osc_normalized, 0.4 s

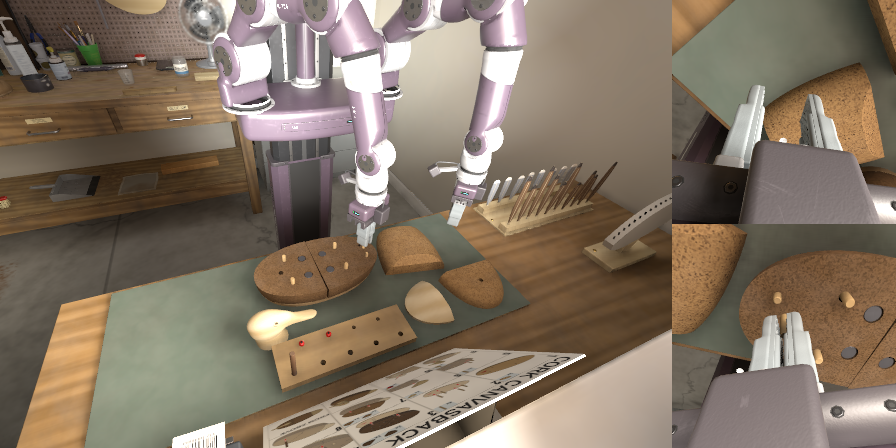R 397 3 122, 1 0 -100, 46 -89 1, 7. L 398 276 121, 0 0 -100, 70 -71 0, 33. Base. Camera 875 -285 644, -69 30 -65, 37 93 4

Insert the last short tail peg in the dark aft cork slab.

[-0.166, 0.035, -0.076, 0.001, 0.005, 0.041, 1.00, 0.000, 0.000, 0.000, 0.000, 0.000, 0.000, 0.30, 0.000, 0.000, 0.000]
